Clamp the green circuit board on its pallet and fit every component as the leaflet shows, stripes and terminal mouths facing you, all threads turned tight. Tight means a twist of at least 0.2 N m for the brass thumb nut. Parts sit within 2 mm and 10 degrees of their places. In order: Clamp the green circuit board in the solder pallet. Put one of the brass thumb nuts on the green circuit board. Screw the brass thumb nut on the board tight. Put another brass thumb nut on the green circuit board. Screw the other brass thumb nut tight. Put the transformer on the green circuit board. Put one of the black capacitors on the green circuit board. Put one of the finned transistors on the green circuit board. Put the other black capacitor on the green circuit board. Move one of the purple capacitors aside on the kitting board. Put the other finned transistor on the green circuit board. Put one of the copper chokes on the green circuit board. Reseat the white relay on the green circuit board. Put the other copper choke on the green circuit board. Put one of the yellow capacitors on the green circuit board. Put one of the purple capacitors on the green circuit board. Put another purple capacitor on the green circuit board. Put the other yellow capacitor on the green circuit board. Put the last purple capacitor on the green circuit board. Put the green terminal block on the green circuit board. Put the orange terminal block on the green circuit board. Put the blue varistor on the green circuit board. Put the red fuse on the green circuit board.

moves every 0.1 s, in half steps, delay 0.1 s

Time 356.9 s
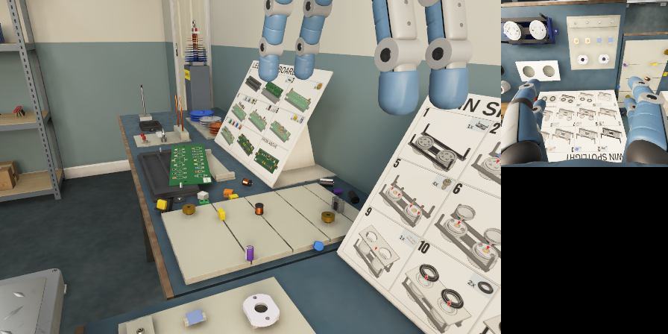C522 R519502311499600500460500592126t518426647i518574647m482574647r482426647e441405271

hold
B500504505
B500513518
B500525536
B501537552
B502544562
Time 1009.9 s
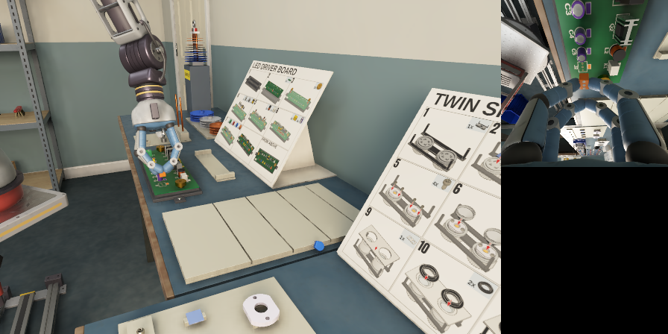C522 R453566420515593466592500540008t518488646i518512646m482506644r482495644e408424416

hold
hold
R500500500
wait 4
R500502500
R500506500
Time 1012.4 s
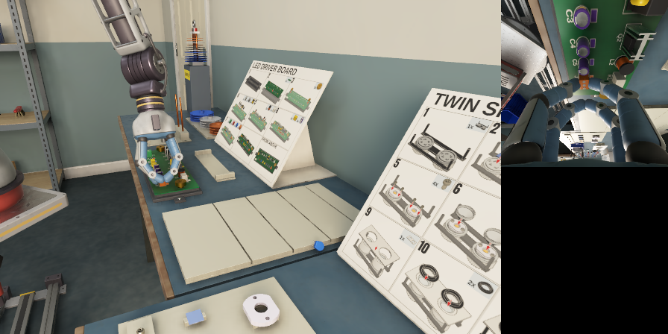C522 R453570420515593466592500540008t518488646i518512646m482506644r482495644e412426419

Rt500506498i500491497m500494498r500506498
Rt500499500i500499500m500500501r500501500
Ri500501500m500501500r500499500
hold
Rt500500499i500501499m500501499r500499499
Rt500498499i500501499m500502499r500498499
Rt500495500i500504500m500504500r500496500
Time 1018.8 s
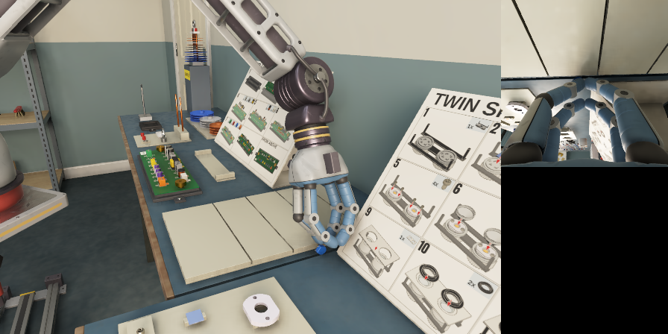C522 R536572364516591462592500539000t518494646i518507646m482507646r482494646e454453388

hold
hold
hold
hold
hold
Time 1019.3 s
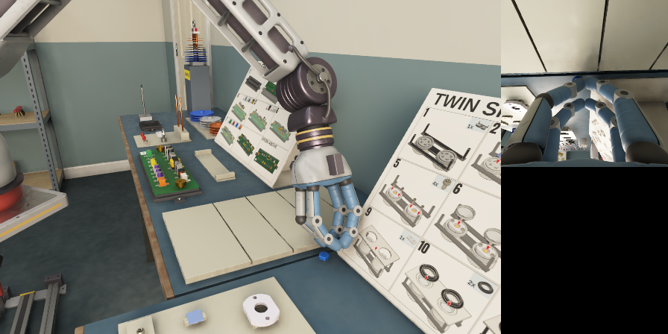C522 R536573363516591462592500539000t518494646i518507646m482507646r482494646e454453388

R500496500
R499490502
R497482505
R498476507
R499474504
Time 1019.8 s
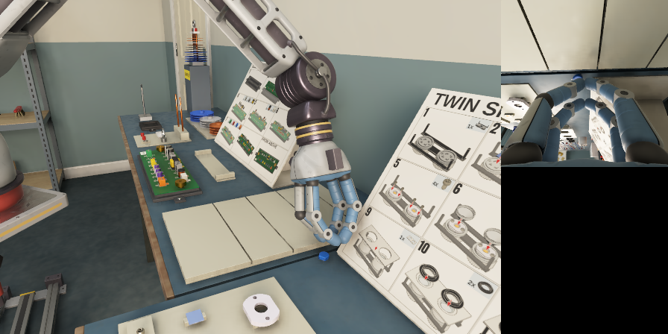C522 R536570364516591462592500540000t518494646i518507646m482507646r482494646e453452388

R501478502
R500488500
hold
hold
R499498498493494498500
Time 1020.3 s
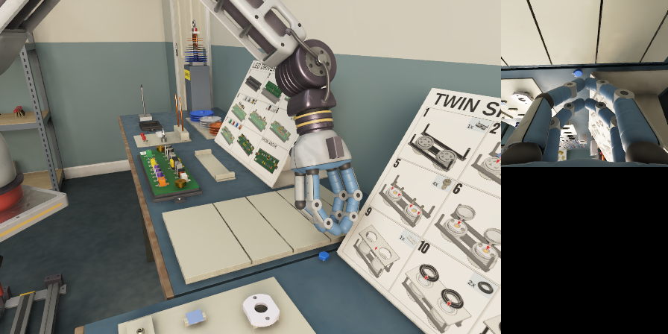C522 R536566364516591462592500540000t518494646i518507646m482507646r482494646e451450389

R499498496484488494500t500498500i500501499m500501499r500499499
R497498497474482491500t500490500i500509500m500509500r500491500
R495498497470478490500t500485501i500514501m500513501r500486501
R495498495471472487500m500512501
R496500495475470484500m500507501
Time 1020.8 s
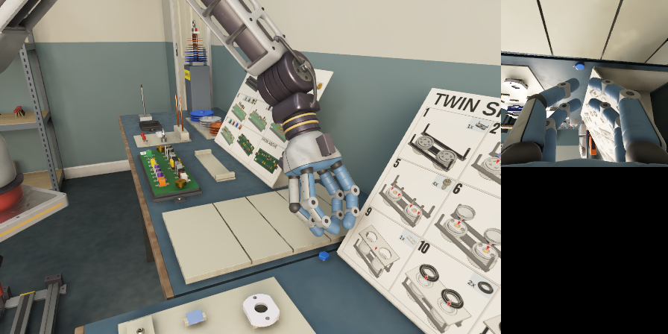C522 R535565362531580448584503555022t518481646i518519647m482518646r482482646e449448392

R496500495484470486500t500499500i500502500
R496500495488472489500
R497500490493478490500i500499500m500499500
R498504492496482493500r500501500
R498508494499486496500t500501500
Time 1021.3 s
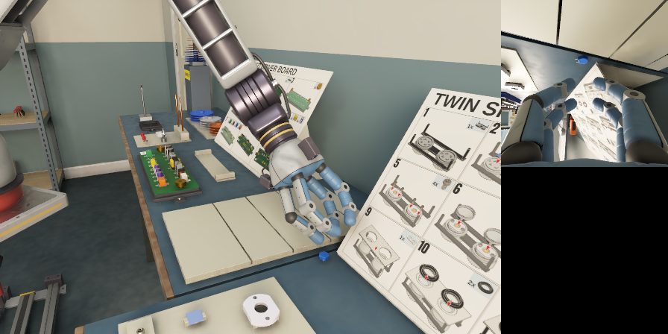C522 R535566361551570450569501572025t518480647i518520647m482520647r482480647e447445391

R499510496499492498500i500499500
R499508496499496498500
hold
R500500500
hold
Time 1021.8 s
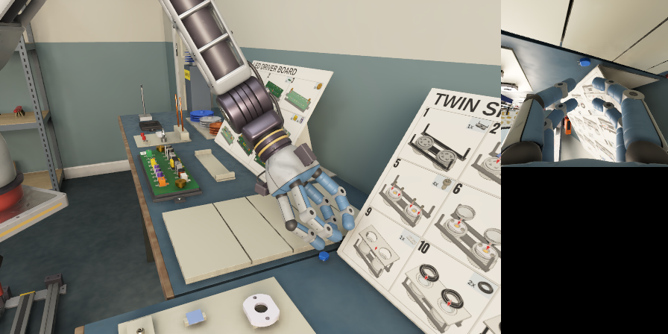C522 R535567360554569452566500575023t518480646i518519647m482519647r482480647e447445390

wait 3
R501510502500494500500
R499520504500488500500
R499524504500488500500
R499524502
R498520501
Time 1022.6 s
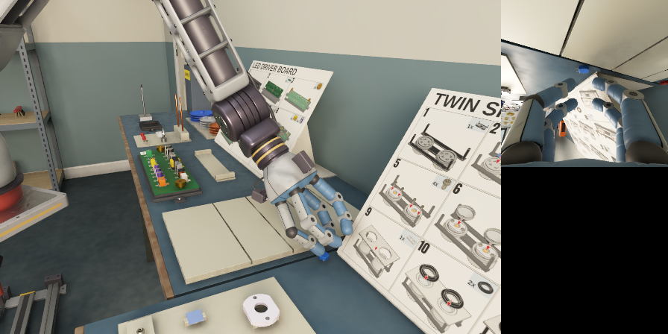C522 R535571361557569456561500579023t518480646i518519647m482519647r482481647e449447389

R500512500
R500508500
R500506500
hold
hold
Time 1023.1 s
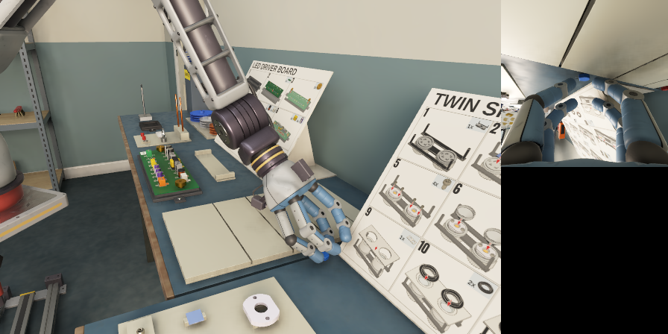C522 R535574361557569456561500579023t518480646i518519647m482519647r482481647e450449389

hold
Rt500503500i500496500m500497500r500504500
Rt500505500i500494500m500495500r500505500
Ri500494500m500495500r500505500
Rt500505500i500494500m500495500r500505500
Rt500501499i500498499m500498499r500502499
Rt500504498i500493497m500493497r500507497
Rt500501500i500499500m500499500r500501500
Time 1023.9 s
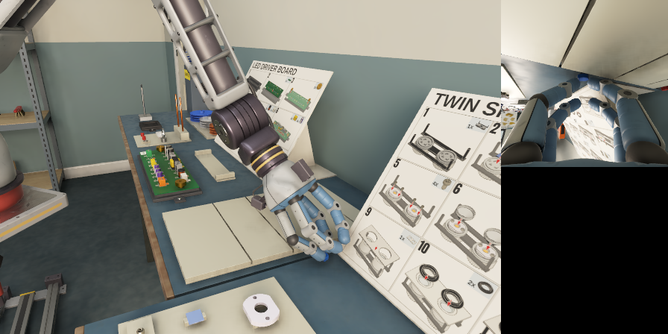C522 R535574361557569456561500579009t518487646i518512647m482513646r482487647e450449389

Rt500500501i500499500m500499500r500501500
Rt500503499i500494498m500495498r500505498
Rt500506498i500490496m500491497r500509497
R499500496t500503499i500495498m500496499r500504499
R497500488
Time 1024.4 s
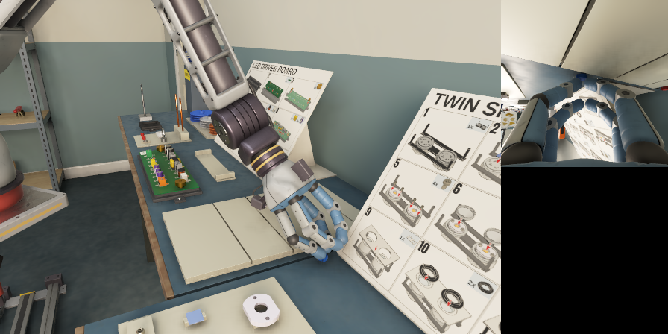C522 R535573361557569456561500579001t518489645i518507645m482507644r482493644e450449389

R493500483
R492500479m500498499r500502499
R492500477i500496499
R491500476t500503499r500503499
R489500476i500496498
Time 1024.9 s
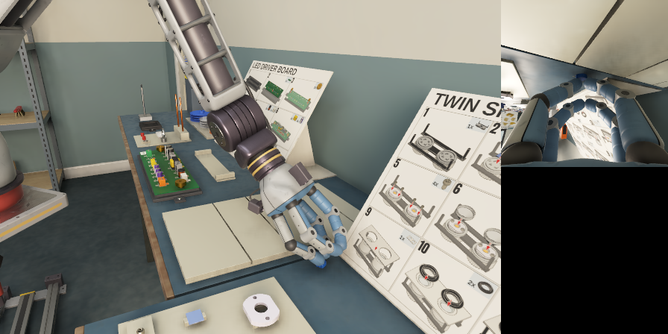C522 R533573356557569456561500579001t518489646i518507645m482507644r482493645e449448385

R489500476i500495498m500497499
R492500477
R492500477
R492500477
R492500479i500496498
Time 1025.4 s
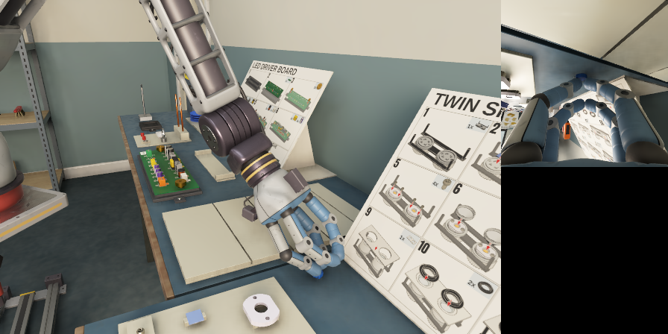C522 R530573350557569456561500579001t518489646i518507645m482507644r482493645e448447381

R494500487
hold
R499502498
hold
hold
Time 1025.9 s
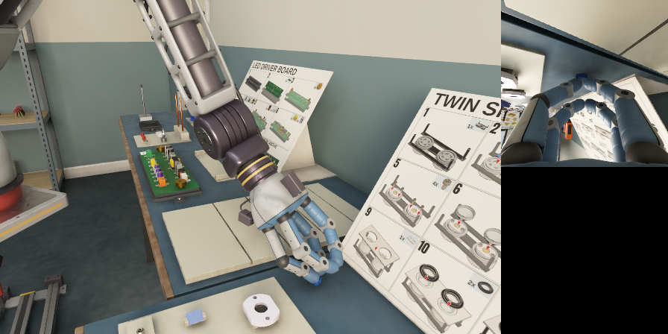C522 R529574348557569456561500579001t518490646i518507645m482507644r482493645e448447380

R500500500t501500500i500499500m500501500r500499500
hold
Ri500501500m500502500r500499500
Rt500496500i500505500m500505501r500495501
Rt500493501i500510501m500509502r500491502
Rt500492501i500511502m500509502r500490502
